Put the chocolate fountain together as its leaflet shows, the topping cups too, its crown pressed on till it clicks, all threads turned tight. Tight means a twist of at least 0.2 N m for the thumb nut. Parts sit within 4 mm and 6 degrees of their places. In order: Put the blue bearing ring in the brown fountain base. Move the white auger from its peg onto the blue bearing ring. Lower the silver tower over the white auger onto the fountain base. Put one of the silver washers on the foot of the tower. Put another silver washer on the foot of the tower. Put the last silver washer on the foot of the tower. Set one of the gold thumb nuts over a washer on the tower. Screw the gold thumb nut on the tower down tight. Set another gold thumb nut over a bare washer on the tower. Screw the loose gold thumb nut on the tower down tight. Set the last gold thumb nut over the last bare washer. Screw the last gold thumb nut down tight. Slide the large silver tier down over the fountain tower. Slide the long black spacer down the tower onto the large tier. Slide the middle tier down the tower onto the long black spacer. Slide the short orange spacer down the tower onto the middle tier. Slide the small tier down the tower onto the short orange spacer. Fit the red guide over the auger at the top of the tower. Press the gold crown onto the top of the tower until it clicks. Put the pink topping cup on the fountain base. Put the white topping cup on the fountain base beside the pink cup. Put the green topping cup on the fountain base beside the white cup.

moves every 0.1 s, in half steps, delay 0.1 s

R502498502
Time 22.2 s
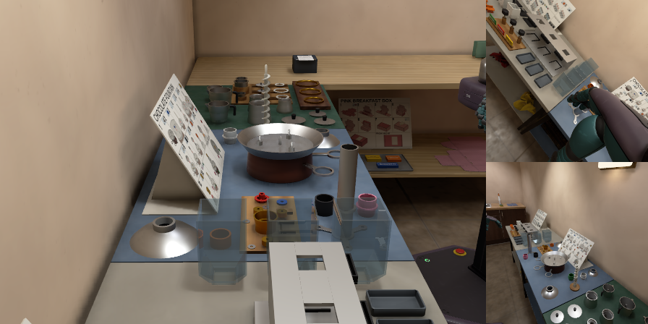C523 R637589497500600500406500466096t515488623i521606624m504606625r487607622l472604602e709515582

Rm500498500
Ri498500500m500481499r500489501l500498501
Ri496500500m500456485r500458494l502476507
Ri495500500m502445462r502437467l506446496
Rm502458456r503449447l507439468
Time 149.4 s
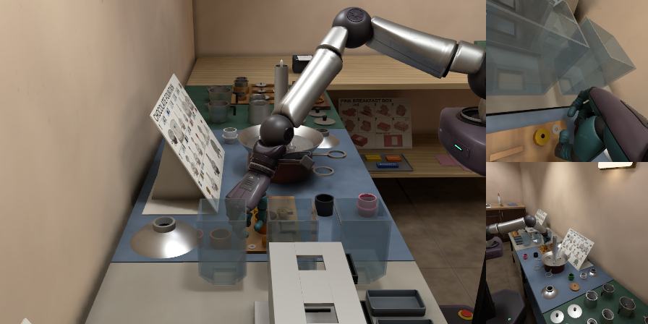C523 R506656505500600500437500422013t518527607i517567608m507543574r490540566l479539559e571555584

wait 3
R504498503
hold
hold
R502498502
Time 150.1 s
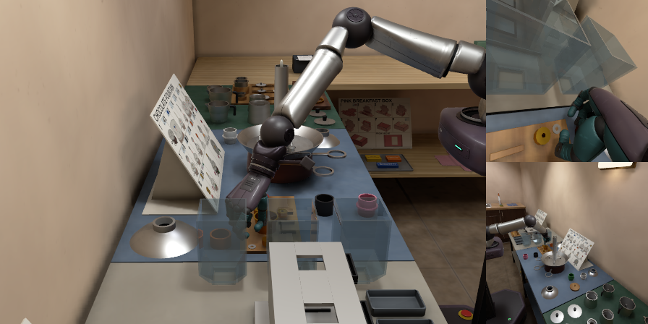C523 R507656506500600500437500422013t518527607i517567608m507543574r490540566l479539559e571555584

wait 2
R504506503498498502500
R504516501495496503500
R504528501495494503500
R504534501495496503500
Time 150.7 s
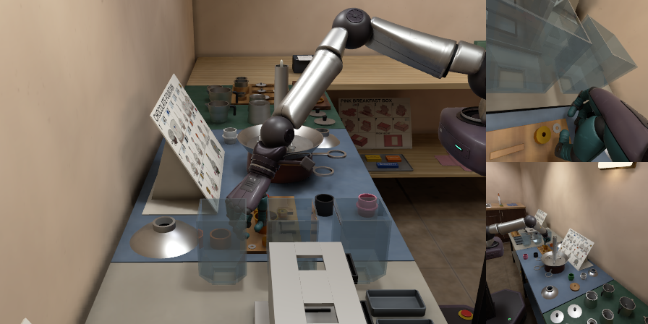C523 R507657506499600499438498422013t518527607i517567608m507543574r490540566l479539559e571558585

R502534502
R504532503
R502522502
R502516500
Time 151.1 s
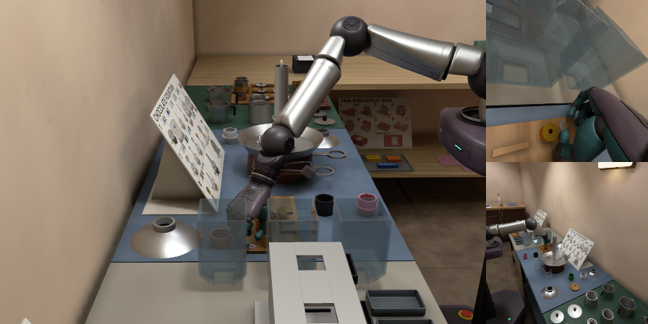C523 R507662506498600497439497421013t518527607i517567608m507543574r490540566l479539559e570561586

hold
hold
hold
Rt500504500i501495500
hold
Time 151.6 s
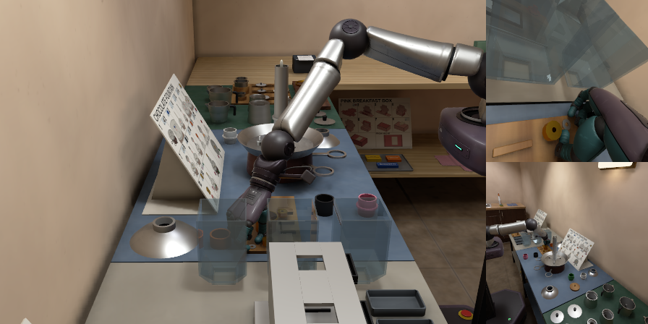C523 R507664506498600497439497421013t518528606i517567608m507543574r490540566l479539559e570562585

Rt500504500i501495500
Ri500495500
Rt500502500i500495500
Rt500502500i500495500
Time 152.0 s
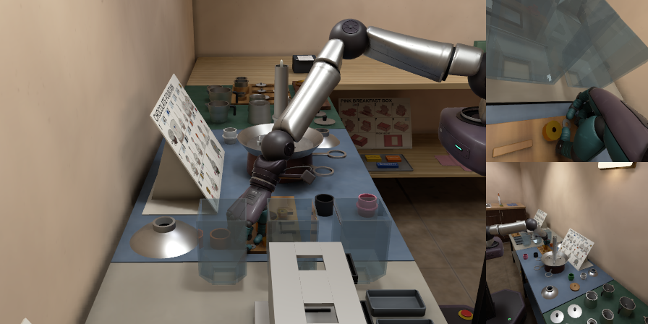C523 R507664506498600497439497421005t517532606i518560608m507543574r490540566l479539559e570562585

Rt500499499i500499499
Rt500501499i500498499m500500498r500500498l500500499
Rm500500497r500500497l500500497
Rt500503499i500497499m500500497
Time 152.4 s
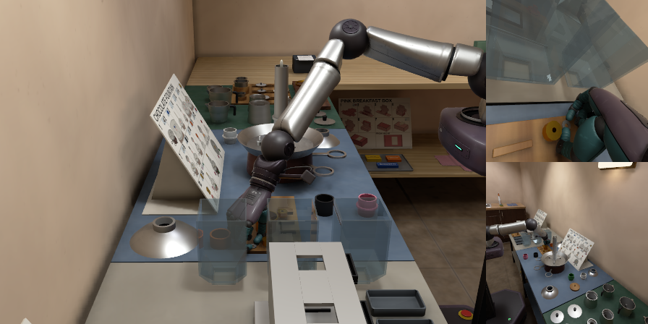C523 R507664506498600497439497421005t517531606i518559608m507543573r490540565l479539559e570562585

Rm500500497r500500497
Rm500500497r500501498l500501498
hold
hold
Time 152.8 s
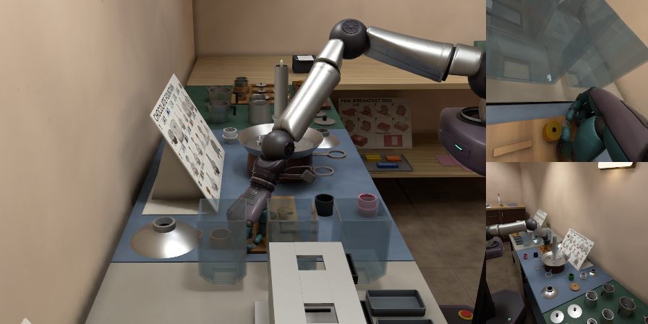C523 R507664506498600497439497421005t518532607i518559608m507544568r490541561l478540555e570562585

R502496500
R502492500
R502486500
R502480500
R502476502
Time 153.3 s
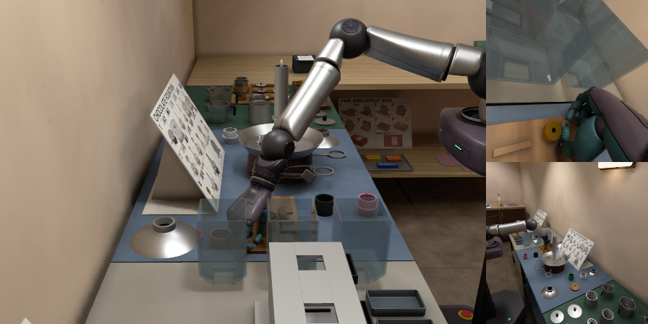C523 R507663506498600497439497421005t518532607i518560608m507543568r490541561l478540555e570561585

R502474502
R502476502
R500478500
hold
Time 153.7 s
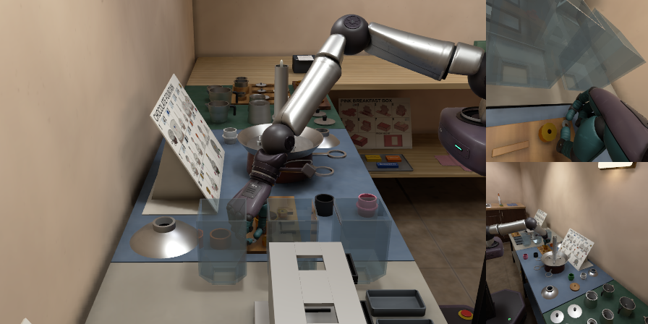C523 R507659506498600497439497421005t518532607i518560608m507543568r490541561l478540555e571559586

hold
R502496500
hold
hold
R504480503
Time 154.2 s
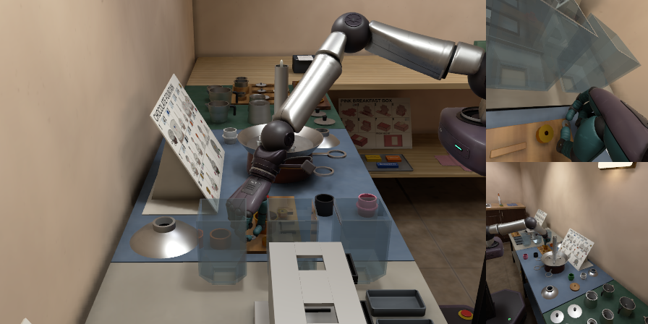C523 R507658506498600497439497421005t518532607i518560608m507543568r490541561l478540555e571558586

R501460506500498500500
R496436522500496500500e520486536
R491422539500494500500e525498553
R482416562500492500500
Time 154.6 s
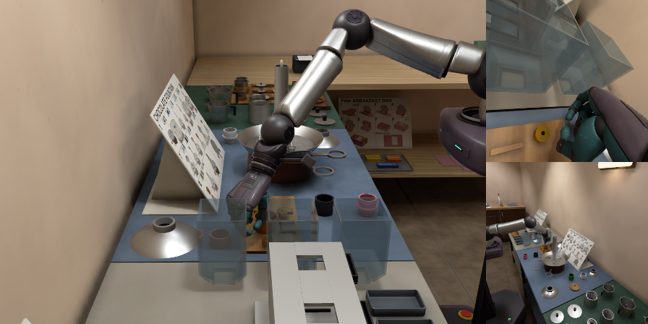C523 R507654506498600497440497420005t518532607i518560608m507543568r490541561l478540555e572556588

R480418576500490498500
R477424587500488498500
R478428594500488498500
R480432598500486500500
